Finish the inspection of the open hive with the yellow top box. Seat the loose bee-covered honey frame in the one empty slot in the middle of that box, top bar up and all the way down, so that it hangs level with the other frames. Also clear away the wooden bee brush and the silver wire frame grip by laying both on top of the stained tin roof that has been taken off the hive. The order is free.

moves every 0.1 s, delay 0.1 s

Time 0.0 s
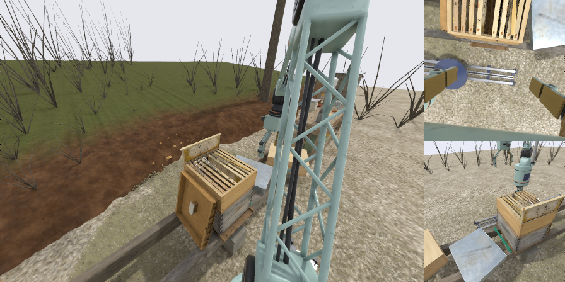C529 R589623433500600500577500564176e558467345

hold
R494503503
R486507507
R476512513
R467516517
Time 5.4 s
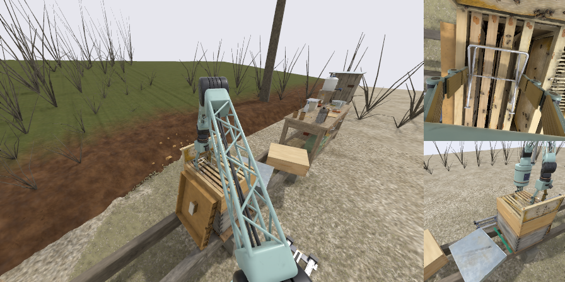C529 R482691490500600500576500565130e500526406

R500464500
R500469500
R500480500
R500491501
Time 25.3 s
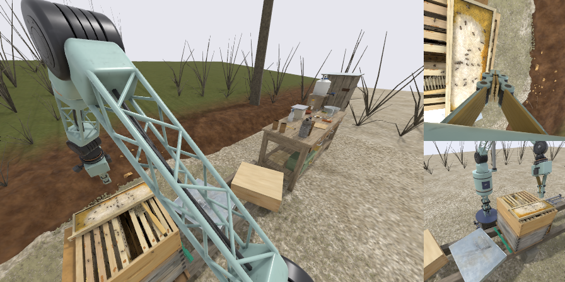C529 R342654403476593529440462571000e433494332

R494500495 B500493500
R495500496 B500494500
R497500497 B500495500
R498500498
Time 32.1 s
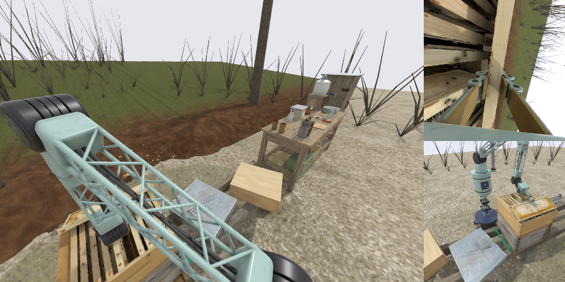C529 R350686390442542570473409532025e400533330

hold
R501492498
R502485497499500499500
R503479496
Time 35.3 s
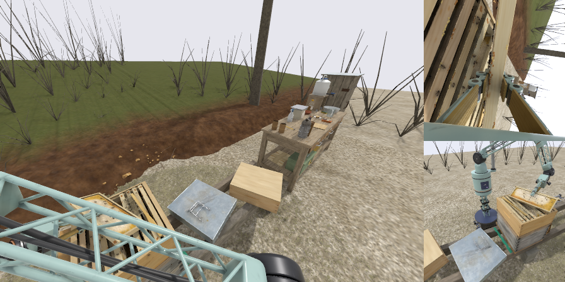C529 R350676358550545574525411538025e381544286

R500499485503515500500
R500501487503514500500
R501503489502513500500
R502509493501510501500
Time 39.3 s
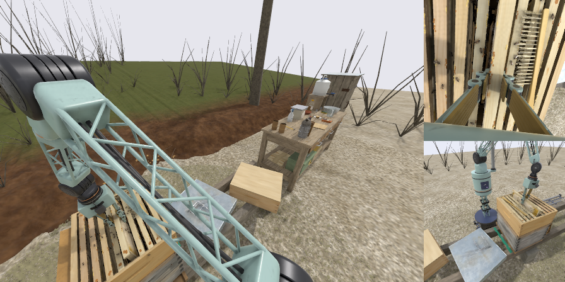C529 R369695367514598511575482564025e413512328

R501500500
R502502500500500501506
R501496500500500501504
R500494500500500501500
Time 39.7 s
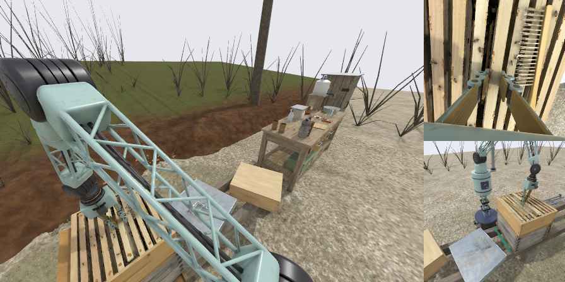C529 R369697367513599511575483563025e413513329

R500499499499500501505
R501499500499500501507
R502505501498500500500
hold
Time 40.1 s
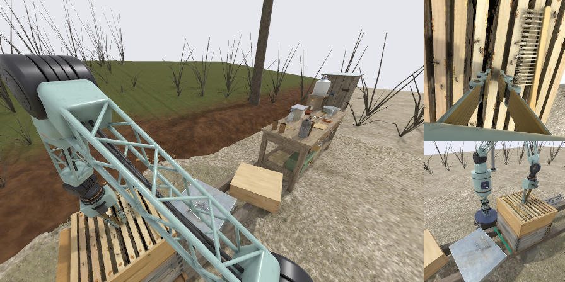C529 R369697368511599509576485564021e413512330

R501505501
R499501500500500500500
hold
hold
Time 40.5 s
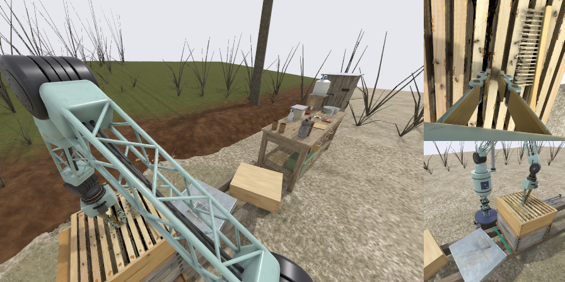C529 R369696367511599509576485564020e414512330

R501501500
hold
R501498500
R501489500
R502477501500500500510
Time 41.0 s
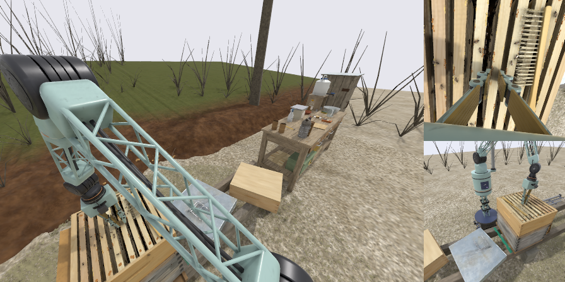C529 R369695367511599509576485564020e415511330

R506466502498498502500
R513464504497497503521
R526469509496496504500
R537479514496496504511
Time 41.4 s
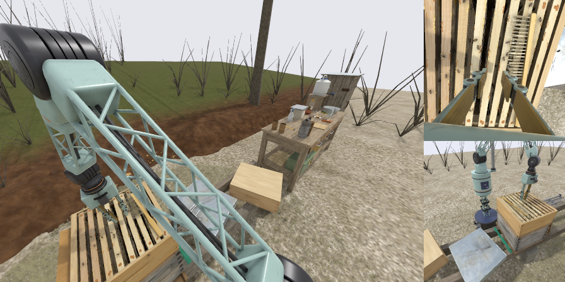C529 R377679370505600506573492568044e426498330

R544490517496497503500
R544497516496497502508
R540500514496497501500
R534500512497498501503
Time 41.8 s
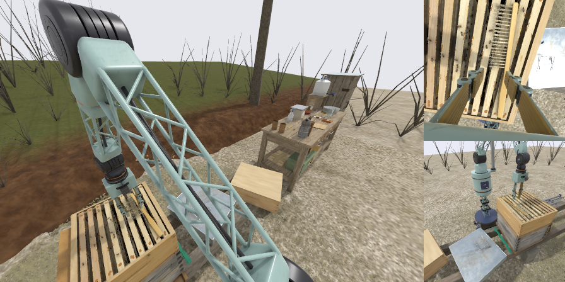C529 R393678376501600502570498571058e440491338

R525500509
R515500506499499500500
R506500502
hold
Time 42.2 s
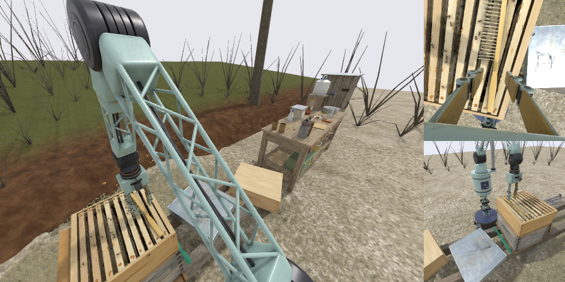C529 R401678379499600500569501572060e445490341

hold
hold
R500508501500500499493
R501516501500500500483
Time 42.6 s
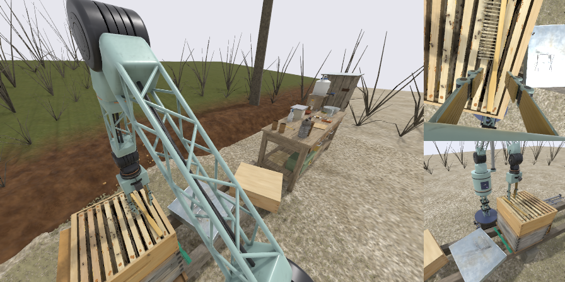C529 R401680379500600500569500572060e444491342

R500525501
R501527500501500500485
R500525500
R500521500
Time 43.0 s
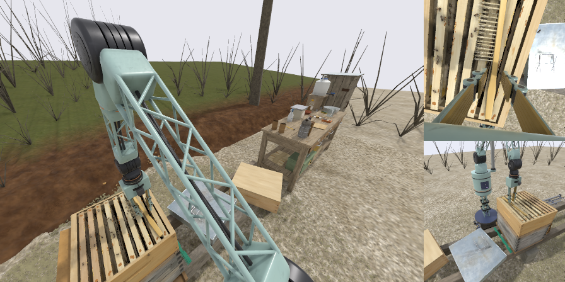C529 R401690379500600500569500572040e439498346

R501515500
R501512500
R500507500
hold
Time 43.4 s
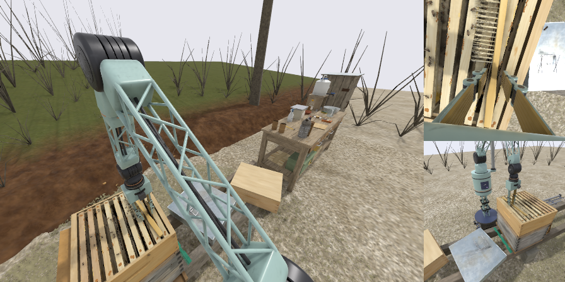C529 R401695379500600500569500572040e436502349

hold
R500500500500500500460
R500500500
hold
hold
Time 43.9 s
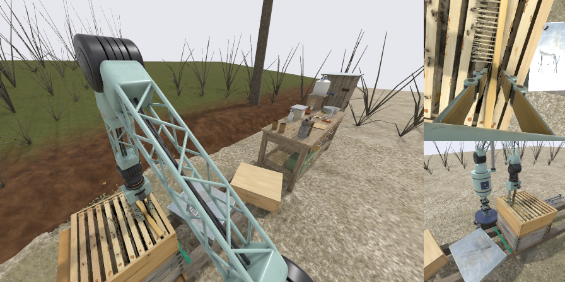C529 R401695379500600500569500572024e436502349

hold
hold
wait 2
R500490500
R500479500
